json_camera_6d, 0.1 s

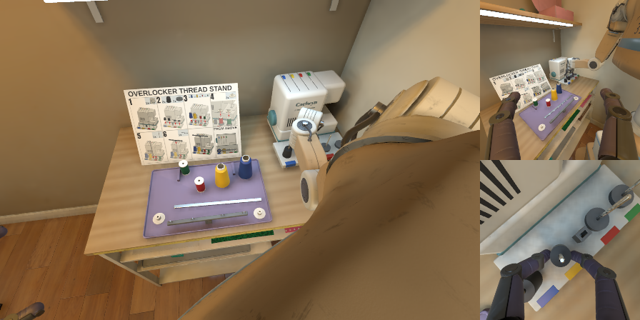R 265 -53 884, 22 30 93, 84 42 -33, 28, tips 0 -22 145, 0 23 146. L -321 155 301, 65 -50 57, 75 53 -40, 126, tips 0 75 146, 0 -74 147. Base. Head -48 52. Camera 725, 0 -62 -79
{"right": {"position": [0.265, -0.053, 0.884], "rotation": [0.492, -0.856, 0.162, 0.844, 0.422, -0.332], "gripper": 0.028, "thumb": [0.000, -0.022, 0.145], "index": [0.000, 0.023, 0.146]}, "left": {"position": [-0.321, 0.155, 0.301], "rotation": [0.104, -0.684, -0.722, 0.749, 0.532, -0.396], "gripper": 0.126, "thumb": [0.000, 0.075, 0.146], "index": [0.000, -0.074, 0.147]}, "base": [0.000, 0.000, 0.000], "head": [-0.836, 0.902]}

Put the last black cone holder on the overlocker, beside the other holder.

{"right": {"position": [0.265, -0.053, 0.885], "rotation": [0.491, -0.856, 0.160, 0.844, 0.422, -0.332], "gripper": 0.015, "thumb": [0.000, -0.023, 0.145], "index": [0.000, 0.024, 0.146]}, "left": {"position": [-0.321, 0.155, 0.301], "rotation": [0.104, -0.683, -0.723, 0.749, 0.532, -0.395], "gripper": 0.126, "thumb": [0.000, 0.075, 0.146], "index": [0.000, -0.074, 0.147]}, "base": [0.000, 0.000, 0.000], "head": [-0.836, 0.902]}
